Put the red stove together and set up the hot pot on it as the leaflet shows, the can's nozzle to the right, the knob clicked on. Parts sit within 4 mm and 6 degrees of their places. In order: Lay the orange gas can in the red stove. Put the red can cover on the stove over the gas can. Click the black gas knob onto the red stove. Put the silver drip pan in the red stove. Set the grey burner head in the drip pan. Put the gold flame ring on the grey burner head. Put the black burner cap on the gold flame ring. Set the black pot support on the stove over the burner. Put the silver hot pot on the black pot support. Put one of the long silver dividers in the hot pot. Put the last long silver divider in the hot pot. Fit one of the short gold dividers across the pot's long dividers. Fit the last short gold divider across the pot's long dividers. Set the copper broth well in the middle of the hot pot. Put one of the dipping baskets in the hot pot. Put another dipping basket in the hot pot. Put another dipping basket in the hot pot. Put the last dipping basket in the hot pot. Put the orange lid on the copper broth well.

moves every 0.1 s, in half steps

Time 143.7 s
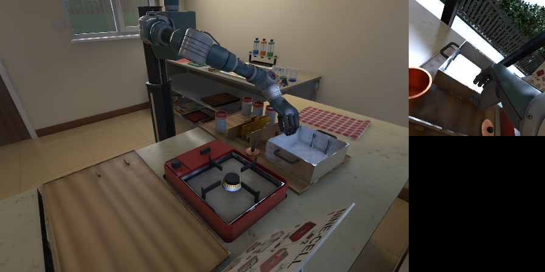C530 R586606442508599489556486418028t515525624i521569626m504568625r487569622l472571609e495526447

R500560506
R499554504e514532518
R497546503
R499526502
hold
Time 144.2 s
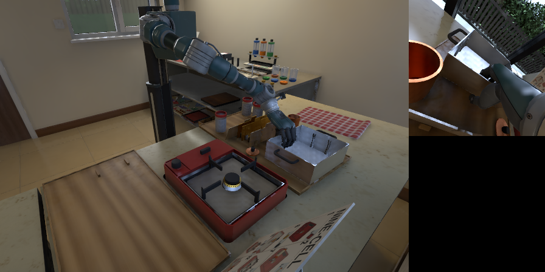C530 R586619443508599489556486418028t515525624i521569626m504568625r487569622l472571609e497533451

R499498502
Rt500502500i500496499m500498500r500497500l500497500
Rt500505500i500493499m500496500r500495500l500495500
Rm500496500r500495500l501495500
Rt500504500i500496500m500496500r500495500l501495500
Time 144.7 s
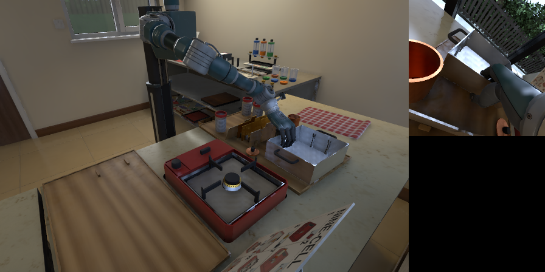C530 R586619443508599489556486418019t515529624i521562625m504565625r487564622l472566609e497533451

Rt500504500i500497500m500496500r500495500l500495500
Ri500497500m500496500r500495500l500495500
Rt500504500i500496500m500496500r500495500l500495500
Rt499504500i500496500m500496500r500495500l500495500
Rt499504500i500496500m500496500r500495500l500495500
